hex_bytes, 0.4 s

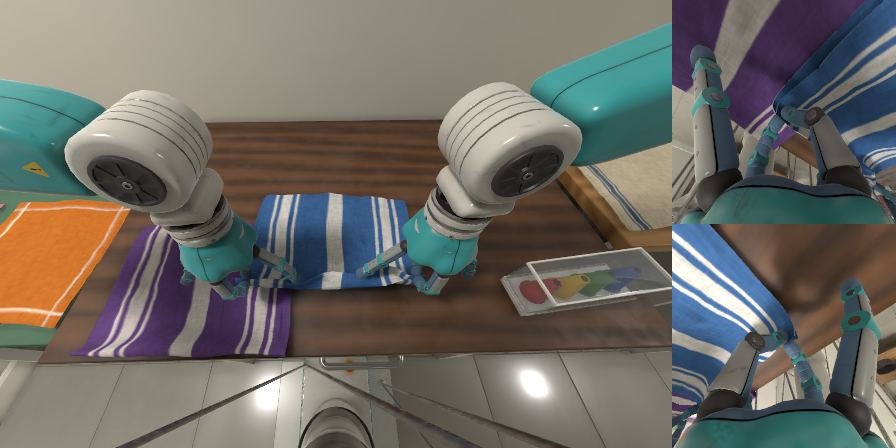R 123 321 128, 0 100 -9, 2 -9 -100, 0, tips 0 -4 122, 76 0 122, 0 9 121, -85 0 118. L -136 323 120, 1 100 -10, -2 10 100, 0, tips 0 5 122, 85 0 118, 0 -8 123, -75 0 122. Base. Head -1 56. Camera 1212, 0 83 56, 100 0 0

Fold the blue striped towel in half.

801ADB8FA6D97F9804FFF8008008008008008008008008008008008008055298F892780B7FDFFF800800800800800800800800800800800800800800800800800
